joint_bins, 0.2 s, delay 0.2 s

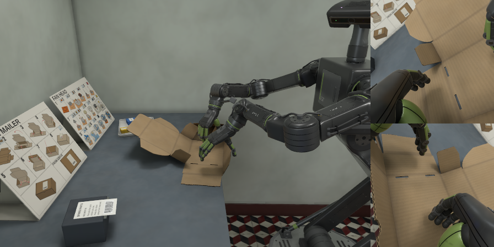R joints 62 31 -60 84 68 -74 7, 541 -103 55, -22 -2 -97, 75 63 -19, 49, tips 14 15 124, 21 79 125, 4 79 126, -13 80 122, -28 82 109. L joints 78 30 -89 101 45 -78 79, 531 76 63, -5 -2 -100, -100 -5 5, 96, tips 15 18 120, 21 -111 121, 4 -113 122, -13 -113 119, -28 -110 99. Torso joints 383. Base. Camera 610 1115 605, 5 -93 -36, -100 -4 -2

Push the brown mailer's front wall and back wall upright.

127 127 126 137 109 124 164 132 128 128 128 128 128 128 128 128 128 128 128 128 128 128 128 118 137 122 152 86 131 147 255 128 126 128 128 131 129 128 130 128 128 130 128 128 128 128 128 128 128 128
